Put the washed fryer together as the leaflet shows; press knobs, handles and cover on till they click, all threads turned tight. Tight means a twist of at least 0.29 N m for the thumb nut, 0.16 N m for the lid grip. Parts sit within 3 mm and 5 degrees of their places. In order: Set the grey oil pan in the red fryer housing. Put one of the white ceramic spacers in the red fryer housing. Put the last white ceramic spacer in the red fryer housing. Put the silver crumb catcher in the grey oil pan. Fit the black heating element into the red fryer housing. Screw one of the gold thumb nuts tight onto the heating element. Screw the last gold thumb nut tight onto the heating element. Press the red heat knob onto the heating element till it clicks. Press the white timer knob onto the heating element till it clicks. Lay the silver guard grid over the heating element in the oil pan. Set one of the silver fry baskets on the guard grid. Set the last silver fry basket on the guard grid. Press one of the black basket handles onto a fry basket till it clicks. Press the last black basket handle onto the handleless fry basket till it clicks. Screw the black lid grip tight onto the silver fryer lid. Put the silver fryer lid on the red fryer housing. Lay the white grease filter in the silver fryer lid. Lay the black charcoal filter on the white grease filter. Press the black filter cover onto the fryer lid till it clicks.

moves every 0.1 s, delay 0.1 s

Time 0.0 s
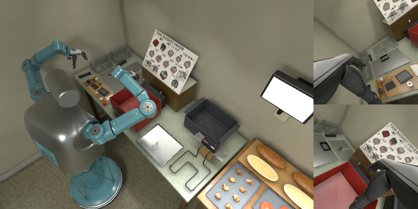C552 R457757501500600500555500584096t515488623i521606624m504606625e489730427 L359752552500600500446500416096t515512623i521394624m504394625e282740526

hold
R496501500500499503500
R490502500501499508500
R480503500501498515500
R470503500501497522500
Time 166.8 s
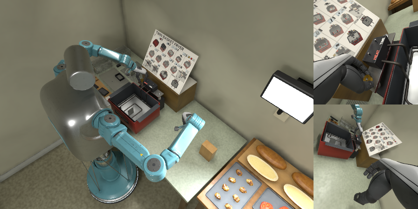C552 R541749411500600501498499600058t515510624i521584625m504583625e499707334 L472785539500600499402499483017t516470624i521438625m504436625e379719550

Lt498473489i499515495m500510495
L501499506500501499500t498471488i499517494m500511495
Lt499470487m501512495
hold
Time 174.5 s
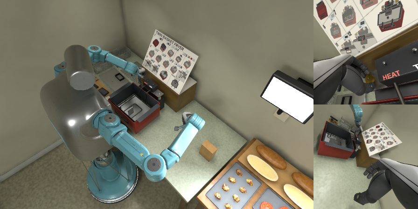C552 R541749411500600500498500600058t515510624i521584625m504583625e499707334 L471785541501600500465500406025t517474624i523435625m504433625e394726544

L500500500500492501500
hold
Lt501499500
hold
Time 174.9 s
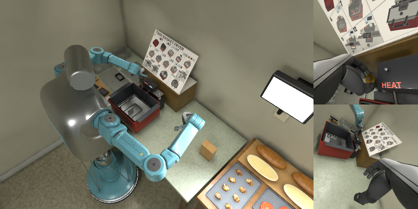C552 R541749411500600500498500600058t515510624i521584625m504583625e499707334 L471785541500600500480500402026t517475624i523435625m504433625e398728541

Lt498501500i498499500m500504500
L499501500m500505500
hold
Lm500505500
Lm500505500
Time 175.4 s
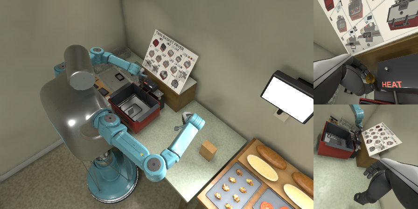C552 R541749411500600500498500600058t515510624i521584625m504583625e499707334 L471785541500600500480500402025t516475624i521433625m504438625e397728542

Lm500505500
Lt500501500m500503500
Lt501485497i500510498m500505498
Lt503465487i499522492m500511494
Lt505456478i499529486m501515491
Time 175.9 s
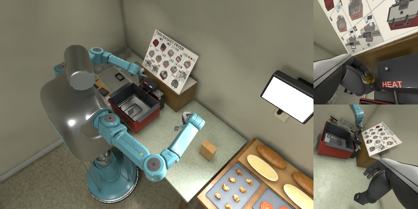C552 R541749411500600500498500600058t515510624i521584625m504583625e499707334 L471785541500600500480500402020t516474624i521434625m504442626e397728542

Lt505464484i499525489m501510494
L501499500500502499500t506465483i499527488
L504498500500507499500t510463481i499529487m499508496
L504499500500515500500t511459476i499532484m500509495
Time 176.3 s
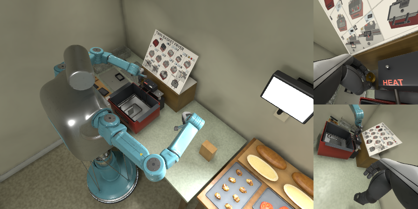C552 R541749411500600500498500600058t515510624i521584625m504583625e499707334 L470785541500600500479500402009t511467622i521437624m505448622e397728542

L504498500500521500500t513461477m500504498
L503498500500520499500t515458475i497536481m501510496
L504498500500517499500
L504498499499515500500e491493505
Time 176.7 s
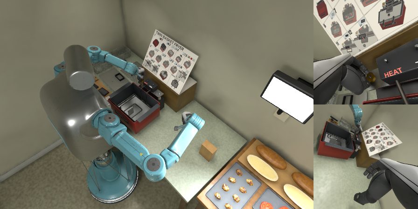C552 R541749411500600500498500600058t515510624i521584625m504583625e499707334 L470785541500600500457500410003t509464621i521437624m505454620e391727545

L504499499499513500500t515457474i499537481m501509496
hold
L504499498500503499500
Lt515456473i499537480
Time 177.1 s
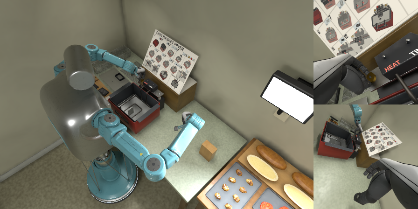C552 R541749411500600500498500600058t515510624i521584625m504583625e499707334 L470785542499600500443500418003t511465622i520438625m505457621e388725546

hold
Lt510470487i499523490m500504497
Lt501495499i500504499m500501500
L504499497500496500500t500501500i501499500m500499500
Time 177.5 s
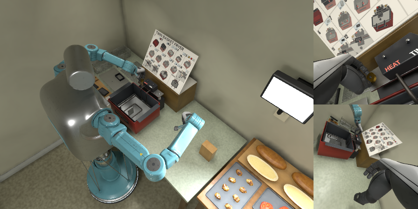C552 R541749411500600500498500600058t515510624i521584625m504583625e499707334 L470785542500600500443500418003t511466622i519438625m505457621e388725546

L504499496500485500500t499501499i502498500m499498500
L503500496500477500500t500501499i501498500m500497500
L503500496499473499500t501501500i501498500m500496501
L503500497500476499500t503506501i501493500m499486503
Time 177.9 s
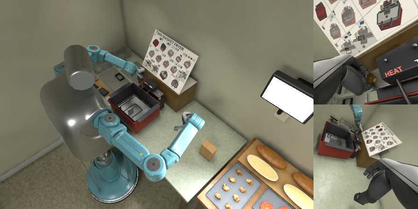C552 R541749411500600500498500600058t515510624i521584625m504583625e499707334 L470785542500600500459500409008t509469622i520436626m505456620e392726544

L503500497500487500500t505509501i501491499m499476503e513500494
Lt506509502i501494500m499473503
Lt504503501i500499500m499477502
Lt501498501i500503500m500494501
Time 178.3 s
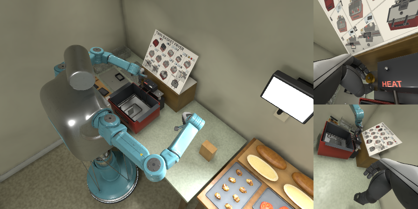C552 R541749411500600500498500600058t515510624i521584625m504583625e499707333 L471785541500600500480500402031t514477623i521428625m504434624e397727542

Li500504500m500504501
hold
Lt500497500m500500501
Lt500495500i500505500m500503500
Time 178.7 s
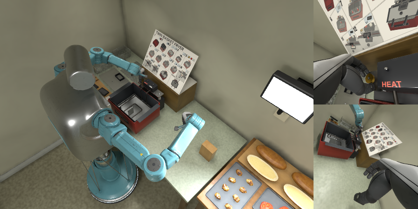C552 R541749411500600500498500600058t515510624i521584625m504583625e499707334 L471785541500600500480500402030t515475624i521431625m504430625e397727542

L499500501i500505500m500505500
Lt500499500i500505500
Lt500501500i500501500m500505500
Lm500505500
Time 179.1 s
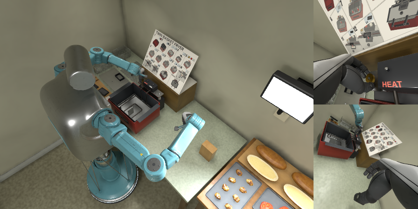C552 R541749411500600500498500600058t515510624i521584625m504583625e499707334 L471785541500600500480500402023t515473625i521435626m504434625e397727542

Lm500505500
Lm500505500
Lm500505500
Lm500505500
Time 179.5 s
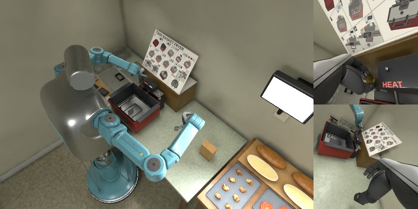C552 R541749411500600500498500600058t515510624i521584625m504583625e499707334 L471785541500600500480500402022t515474625i521435626m504440625e397727542

Lm500505500
Lt500493499i500505499m501502499
Lt502477493i499514495m501506496
Lt503466487i499521492m501509494
Lt505462483i499524490m501512494
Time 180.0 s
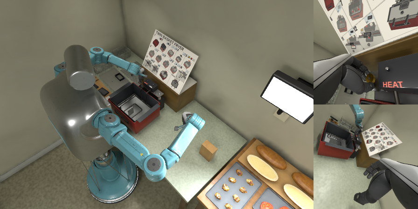C552 R541749411500600500498500600058t515510624i521584625m504583625e499707334 L470785541500600500480500402017t515472625i521436625m504444625e397727542

L501499500500501500500
L501499500500504500500t506460480i497528487m500510495
L502499501500512499500t506456475i495531484m500509495
L502499501500519499500t507452471i495534482m500509495
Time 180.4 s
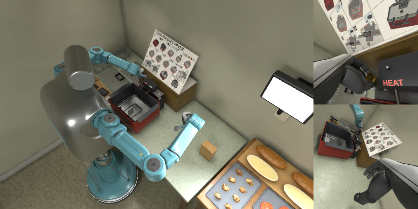C552 R541749411500600500498500600058t515510624i521584625m504583625e499707334 L470785541500600500478500402011t515470624i525437625m505449623e397727542

L502499501500520500500t507453471m500507496
L503499502500518500500i498535481
L503499502500516500500i499536481
L502499502500515499500m501504498
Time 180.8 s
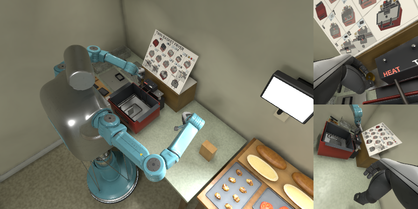C552 R541749411500600501498499600058t515510624i521584625m504583625e499707334 L470785541500600500454500411010t518469624i520435625m504451622e391726545

L502499502500510499500
hold
hold
L503499502500510500500e495494503
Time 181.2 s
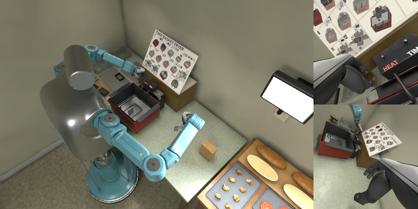C552 R541749411500600500498499600058t515510624i521584625m504583625e499707334 L470785541500600500443500418010t519469624i520435625m504453621e387726546

L503499502500518500500t502454472i499537480m500502499
L503499502500515500500
L503499501m500501500
hold
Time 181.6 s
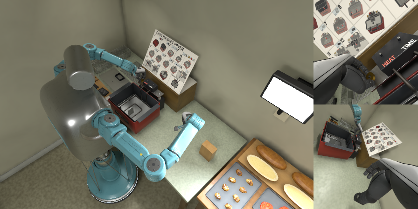C552 R541749411500600500498500600058t515510624i521584625m504583625e499707334 L470785541500600500430500428009t519469624i521435625m504453621e384724547

hold
L503499501500511499500t501454472m501500500
L503499501500519499500
L503499501500515500500
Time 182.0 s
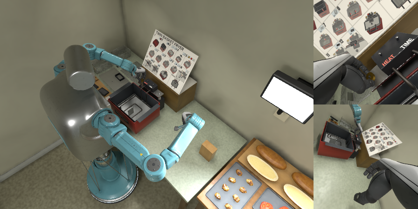C552 R541749411500600500498500600058t515510624i521584625m504583625e499707334 L470785541500600500426500433009t519469624i521435625m504453621e383724548

Lt500454472m500499501
hold
hold
L504499500500511499500
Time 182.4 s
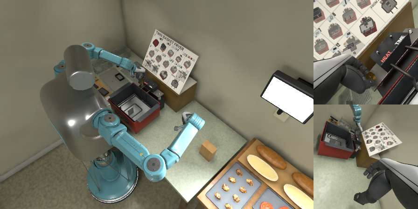C552 R541749411500600500498500600058t515510624i521584625m504583625e499707334 L470785542500600500419500442009t520469624i521435625m505453621e381723548

L504499500500519499500t498454471i498538479m500497501
L504499500500516500500
hold
hold
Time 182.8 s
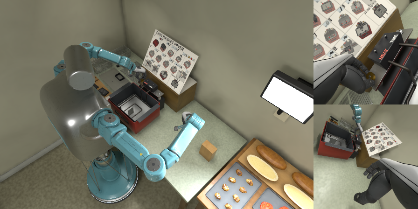C552 R541749411500600500498500600058t515510624i521584625m504583625e499707334 L470785542500600500410500456009t520468623i521435626m505453621e379722549

Lm500496503
Lt498462481i499530486m500497502
Lt498486496i500511497m500499501
Lt500501500i500499500m500499500
Lt500501500m500498500
L503499499t499501499i500498500m500496500
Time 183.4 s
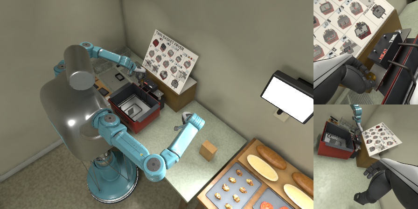C552 R541749411500600500498500600058t515510624i521584625m504583625e499707334 L471785542500600500410500457012t521471624i521434626m505454620e379722549

Lt499500499i500498500m500495501
Lt498503499i500495500m500488503
Lt496505500i500494500m500480505
Lt494505501i500496500m500475506
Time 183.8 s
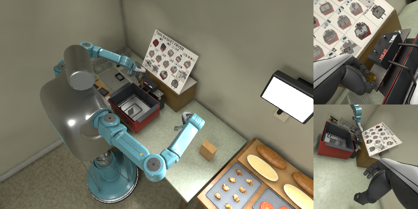C552 R541749411500600500498500600058t515510624i521584625m504583625e499707334 L471785542500600501409500458018t520474623i521430626m505451619e379722549

Lt496502501i501500500m499472506
Lt498499501i500503500m499490502
L499498500m500500501
L499496500m500506500
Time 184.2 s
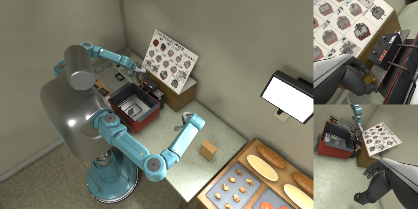C552 R541749411500600500498500600058t515510624i521584625m504583625e499707333 L471785542500600500409500458034t515477625i521429626m504425625e379722549

L500490500
L501483500e499489502
L500475500e498483503
L500471500e497483503
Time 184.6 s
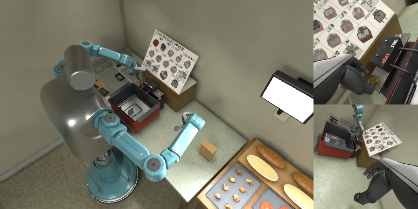C552 R541749411500600500498500600058t515510624i521584625m504583625e499707334 L471779542500600500409500458030t515476625i521430626m504430625e379720550

L500480500e499492501
Le500498500
L500500500499500500500
hold
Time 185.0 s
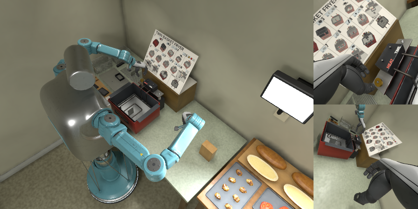C552 R541749411500600500498500600058t515510624i521584625m504583625e499707334 L471773542500600500409500458030t515476625i521430626m504430625e378716550

hold
L492500503500501500500t500502500i500498500m500498500
L482499507500502500500t500506500i500494500m500494500
L468499513500504500500
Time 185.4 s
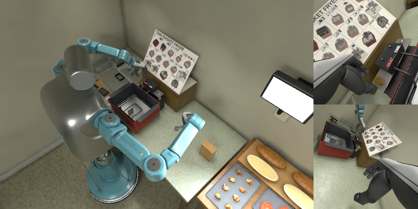C552 R541749411499600500498500600058t515510624i521584625m504583625e499707334 L469773542500600500409500459032t515476625i521429626m504430625e377716550

L458500517500506500500
L452504518500506500500
L451508518500506500500
L451513518500507500500
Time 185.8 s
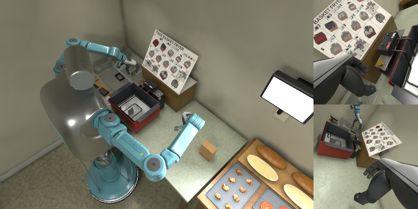C552 R541749411500600501498499600058t515510624i521584625m504583625e499707334 L451773549500600500406500466042t515481625i521424626m504425625e359715551

L452516519500507501500
L453517519500506501500
L453518518500506500500
L452518518500506500500
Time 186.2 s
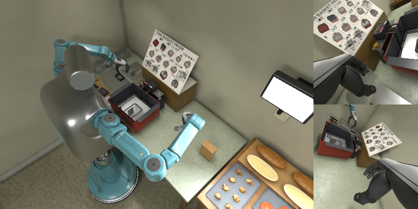C552 R541749411499600501498499600058t515510624i521584625m504583625e499707333 L431780557500600500403500476042t515482625i521424626m504425625e340714547

L452518518500506501500
L453518519500506501500
L453518518500507500500
L452518518500507500500
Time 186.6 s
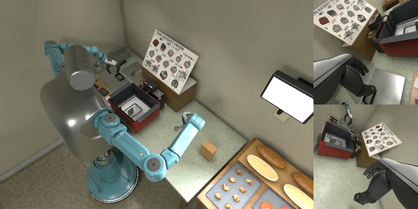C552 R541749411500600501498499600058t515510624i521584625m504583625e499707334 L411788565500600500401500484042t515482625i521424626m504425625e326713541

L452518518500507500500
L453518518500507500500
L453518518500506501500
L454519518500506501500
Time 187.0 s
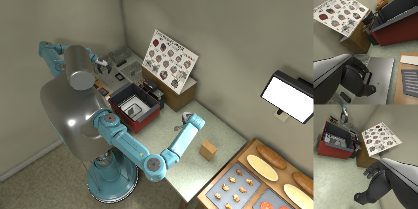C552 R541749411500600501498499600058t515510624i521584625m504583625e499707334 L390795573500600500400500494042t515482625i521424626m504425625e319711536

L454522517500507500500
L456526517500507500500
L460527516501506500500
L470523512501504500500
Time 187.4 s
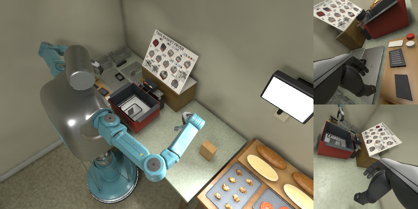C552 R541749411500600501498499600058t515510624i521584625m504583625e499707334 L371805580500600499400500503042t515482625i521424626m504425625e319713536

L478517509501503500500
L482514507500503501500
L483514507500503501500
L487511505
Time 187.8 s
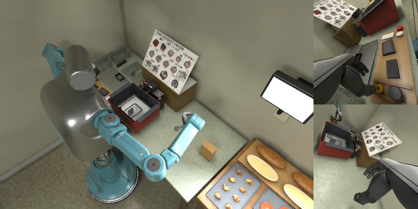C552 R541749411500600500498500600058t515510624i521584625m504583625e499707334 L361812584500600500400500508042t515482625i521424626m504425625e323717539

L493505502
L498501500500500500500
hold
hold
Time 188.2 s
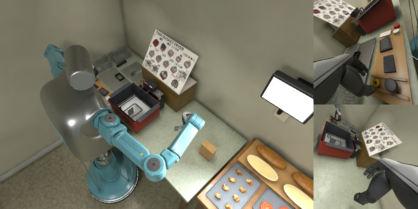C552 R541749411500600500498500600058t515510624i521584625m504583625e499707334 L359814585500600500400500509042t515482625i521424626m504425625e325720539

hold
L501504500
L501510499
L501517499
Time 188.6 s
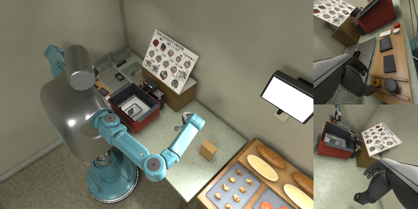C552 R541749411500600500498500600058t515510624i521584625m504583625e499707334 L359816585500600500400500509042t515482625i521424626m504425625e325720539

L500522499
L500522499
L500518500
L500510500
